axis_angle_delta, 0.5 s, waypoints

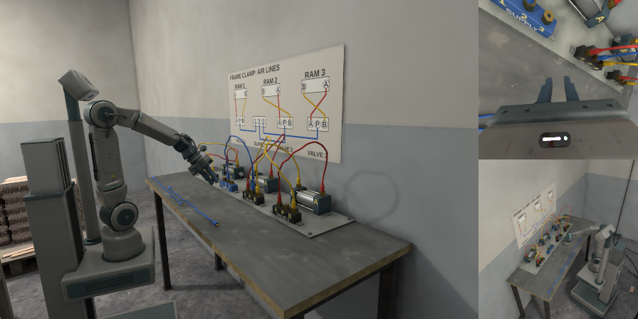R 459 94 96, 55 -19 -81, 56 -63 53, 24. Base. Camera 227 -1091 429, 29 94 -20, 95 -30 -4

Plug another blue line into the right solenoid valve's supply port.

position: -2.7 -8.1 -1.3; rotation: -0.76 0.47 0.44 33.5
base: 0.0 0.0 0.0
